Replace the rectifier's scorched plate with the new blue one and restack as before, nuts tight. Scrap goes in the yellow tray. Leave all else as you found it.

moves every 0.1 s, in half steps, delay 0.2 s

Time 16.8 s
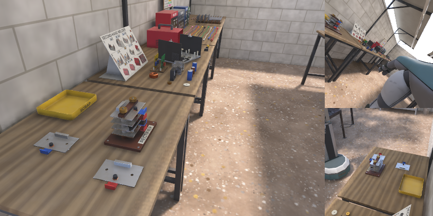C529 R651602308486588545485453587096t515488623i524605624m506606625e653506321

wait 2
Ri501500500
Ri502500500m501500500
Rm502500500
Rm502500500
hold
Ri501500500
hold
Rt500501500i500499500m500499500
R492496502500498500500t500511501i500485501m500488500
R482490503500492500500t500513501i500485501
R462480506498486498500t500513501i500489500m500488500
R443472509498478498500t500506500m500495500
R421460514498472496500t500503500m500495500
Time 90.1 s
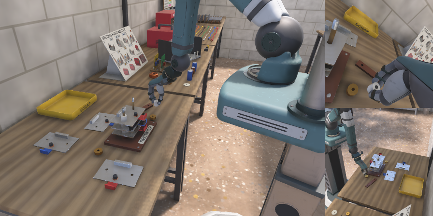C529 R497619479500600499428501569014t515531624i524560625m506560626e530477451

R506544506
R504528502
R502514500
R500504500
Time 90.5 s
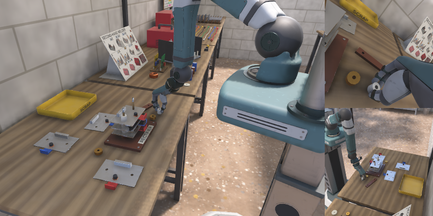C529 R500630482500600500430500571014t515531624i524560625m506560626e527489460

R500500500
hold
Rt501511497i499496499m500494498
Rt500503499i500499499m500498499
Rt500499500i500501500m500501500
Rt500497500i500503500m500503500
Rt500495500i500505500m500506500
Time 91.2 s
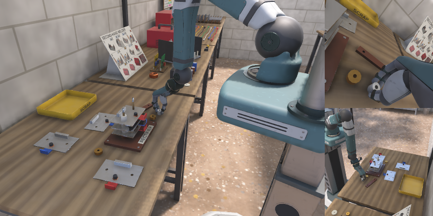C529 R500631482500600500430500571015t515530624i524560625m506560626e526491460

Rt500490500i500511500m500513499
Rt500493500i500509500m500510499
Rm500505500
Rt500499500
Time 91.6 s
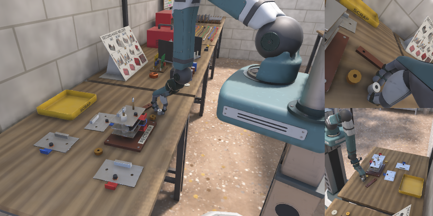C529 R500631482500600500430500571031t515523625i524569625m506570625e526491460

Rt500501500
R500496500t500501500
R500482500
R498464498
R492438490500498500500
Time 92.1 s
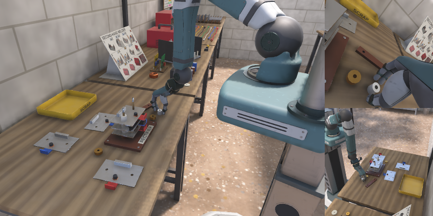C529 R500631482500600500430500571035t515522624i524572625m506572626e526491460

R485418477500494500500
R474408459500486498500
R467408444500482498500
R459412436500480500500
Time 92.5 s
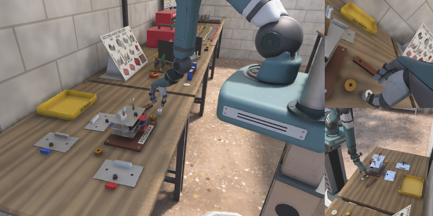C529 R498617479500600500428500569035t515522624i524572625m506572626e530480454

R455418430500478500500
R450432421500474498500
R442448411500470498500
R439468403502468498500
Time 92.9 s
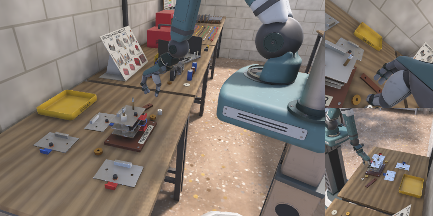C529 R490599466500600501418500557035t515522624i524572625m506572626e536464439

R435482399502466500500
R435494397502466500500
R437502401500468500500
R446518413500474500500
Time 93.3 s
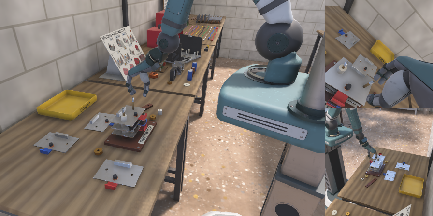C529 R478593447501600503407500537035t515522624i524572625m506572626e537459426

R457534432500480500500
R474554459500488500500
R487566479
R496558492
